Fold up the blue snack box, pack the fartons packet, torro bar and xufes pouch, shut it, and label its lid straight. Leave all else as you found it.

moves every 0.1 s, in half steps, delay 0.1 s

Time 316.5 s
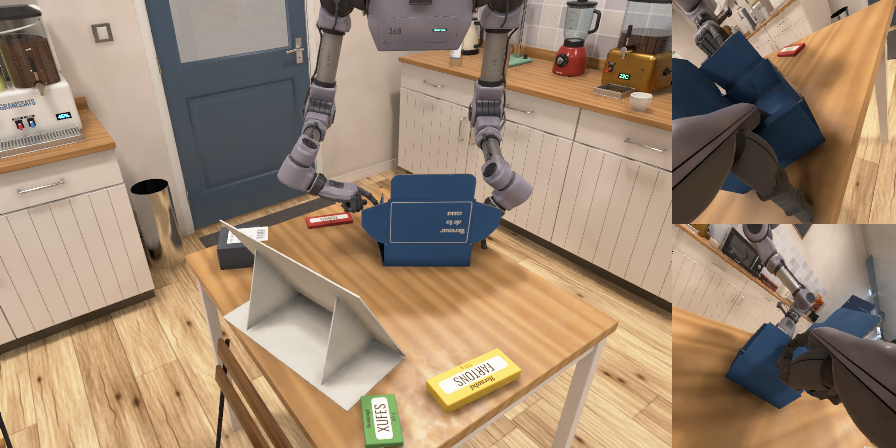C530 R508669553537593496592463492000t533578594i526610621m505540564r489537558l473536555e482618631 L586696551496600500600504494096t515512623i526395624m505393625r484394622l460398603e611620620

hold
Ri500499500
Rt499494508i500499501m500499504r500500501
Rt497473524i500497502m500500522r501497514l501497505
Rt490436532i499495503m500526553r500509545l501498527
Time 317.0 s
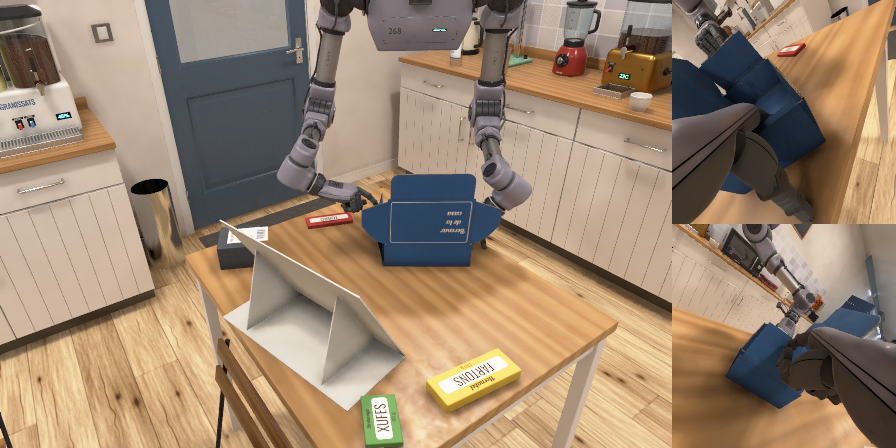C530 R508669553537593496592462492000t533577595i526610621m505540565r489537559l473536555e482618631 L586696551496600500600504494096t515512623i526395624m505394625r484394622l460398603e611620620

Rt487425523m500559556r497546562l496521550
Rt486440508m500558538r495564549l488561545
Rt490463497m500539511r495555521l487565524
Rt494482496i500501500m500520500l491543502
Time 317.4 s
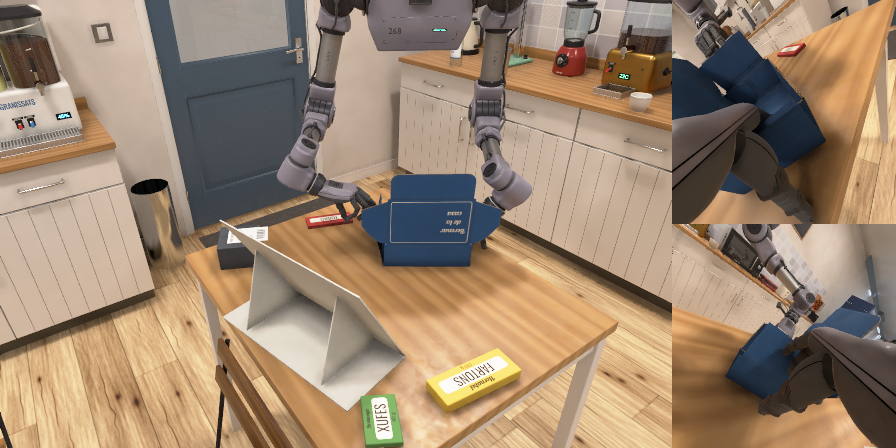C530 R508669553537593496592462492075t521505627i526605624m505586625r487572622l470554604e482618631 L586696551496600500600504494096t515512623i526395624m505394625r484394622l460398603e611620620

Ri500501500m500511499r499515498l496518494
hold
Rl499505497
Rr500502499
